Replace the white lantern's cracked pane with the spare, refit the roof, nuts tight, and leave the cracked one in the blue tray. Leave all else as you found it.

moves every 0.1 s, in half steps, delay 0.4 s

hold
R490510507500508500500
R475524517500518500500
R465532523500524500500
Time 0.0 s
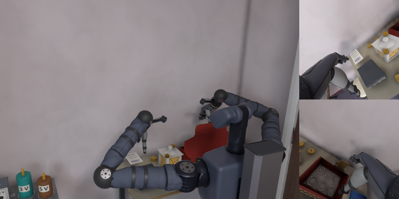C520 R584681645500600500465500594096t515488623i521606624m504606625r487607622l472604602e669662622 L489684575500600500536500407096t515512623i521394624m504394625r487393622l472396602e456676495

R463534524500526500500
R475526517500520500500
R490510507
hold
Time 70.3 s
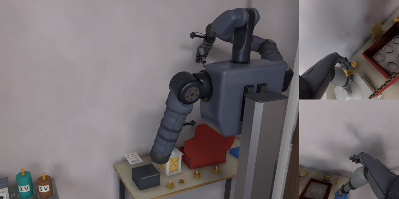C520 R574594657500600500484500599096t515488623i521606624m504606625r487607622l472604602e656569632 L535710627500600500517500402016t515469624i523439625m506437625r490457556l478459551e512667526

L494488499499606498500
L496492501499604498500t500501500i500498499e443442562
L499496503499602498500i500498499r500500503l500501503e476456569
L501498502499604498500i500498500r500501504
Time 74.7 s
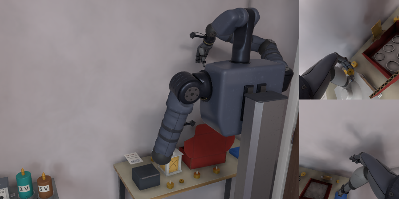C520 R574594657500600500484500599096t515488623i521606624m504606625r487607622l472604602e656569632 L534710627500600500517500401017t515470624i523437625m506437626r490457556l478458551e514668526

L494488499499606498500
L496492501499606498500i500498500m500499500r500500503l501502502
L497496502499604498500r500501504l501502506e466452568
L499498503499606498500t501501500r500501507
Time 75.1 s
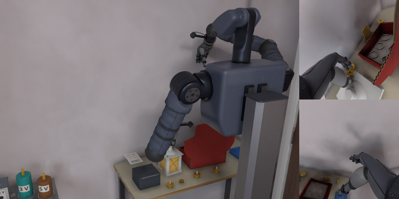C520 R574594657500600500484500599096t515488623i521606624m504606625r487607622l472604602e656569632 L535708627499600500476500403023t514472624i524435625m506434626r490458556l478458551e498660530

L501498502498610497500i500499500
L498498501499614498500r500500504l500500502
L501502502499616498500l500500502
L501506502499616498500r500500502
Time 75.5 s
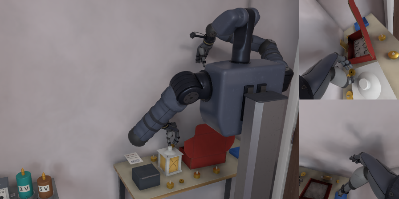C520 R574594657500600500484500599096t515488623i521606624m504606625r487607622l472604602e656569632 L534707627498600500414498448025t514473624i524433625m506433625r490459560l479461555e489650545

L503510501499616498500l500500501
L502510499498598501500l500500501
L500504500498554501500
hold
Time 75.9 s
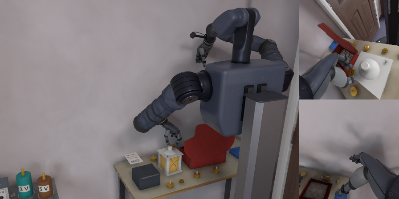C520 R574594657500600500484500599096t515488623i521606624m504606625r487607622l472604602e656568632 L534708627500600501404499530026t515474624i524432625m506433625r490459565l479461558e499641566

hold
hold
hold
Lt500498500i500501500m500503500
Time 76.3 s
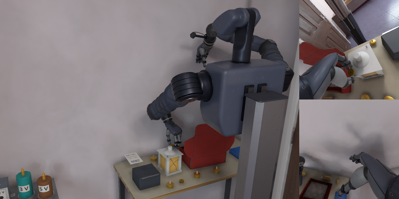C520 R575594657500600500484500599096t515488623i521606624m504606625r487607622l472604602e656568632 L534709627500600500435500576026t515474624i524432625m506433625r490459566l479461559e509636576

L503502501t500496500i500503500m500505500
L500502500m500505500
Lt500496500i500503500m500504499
Lt500501500i500504500m500501499
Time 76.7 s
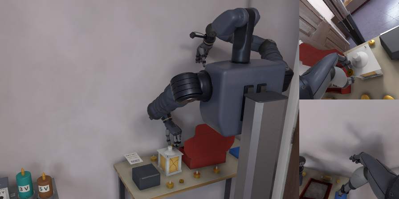C520 R574594657500600500484500599096t515488623i521606624m504606625r487607622l472604602e656569632 L534709627500600500435500576026t515474624i524432625m506433625r490459566l479461560e509636576

L499500498500498500500
L500500500500492500500t500496499i499500500m500502499
L500500500500480500500t501489497i499503499m500505498r500500498l500500498
L500500500500444500500t501485496i499505498m500507497r500500497l501500497
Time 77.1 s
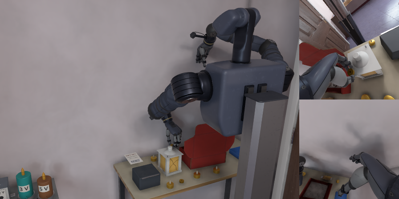C520 R574594657500600500484500599096t515488623i521606624m504606625r487607622l472604602e656569632 L534710627500600500435500576019t515471624i524436625m506437626r490459566l479461560e510636577

L499500498500408500500i500506498
L498500497500390500500i499506498m500507498r500500497l501499497e424546404
L499500496500386500500t502485496i499507498r500500497
L501500497502386499500t503483495i499508498m500509497l500500498
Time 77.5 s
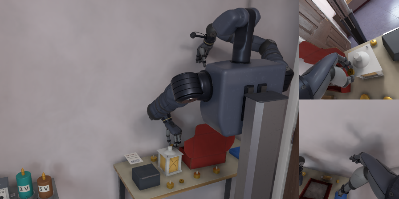C520 R574594657500600500484500599096t515488623i521606624m504606625r487607622l472604602e656569632 L534710627500600500426500567018t515470624i523437625m506438625r490459565l479461558e505638572

L501500497503388501500t504482494m499510496r500500497l500500498
L502500496500392500500l500500498e486538406
L502500496502394499500i498508497r500499497l500499498
L503500498503396501500e533548427
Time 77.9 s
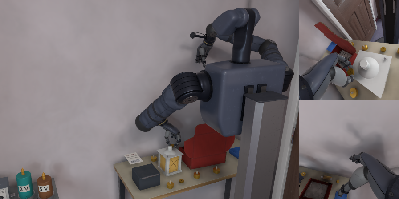C520 R574594657500600500484500599096t515488623i521606624m504606625r487607622l472604602e656569632 L534710627499600499400499493016t514469624i524437625m506438625r490459561l479460555e491648552

L505500497501398502500
L506500498500394500500i499509497r499499499l500499499
L504500499501390502500
L503500498501416502500
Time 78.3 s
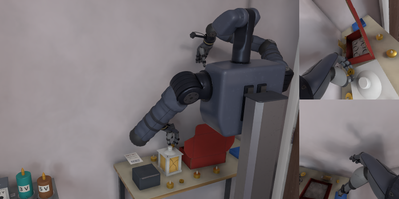C520 R574594657500600500484500599096t515488623i521606624m504606625r487607622l472604602e656569632 L534710627500600499436499423016t514468624i524437625m506438625r490459558l479459552e492656534

L503500498501460502500r500499499
hold
hold
hold
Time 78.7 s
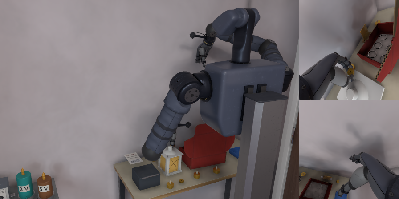C520 R574594657500600500484500599096t515488623i521606624m504606625r487607622l472604602e656569632 L534710627501600500508500400016t515468624i524437625m505438625r490458557l478458551e511667526

Lt502486496i499508498m500508497
Lt501492498i499504499m500504498
L502500499498504501500t500498500i500501500m500501500
L500498500500518500500t500501500i500499500m500499500
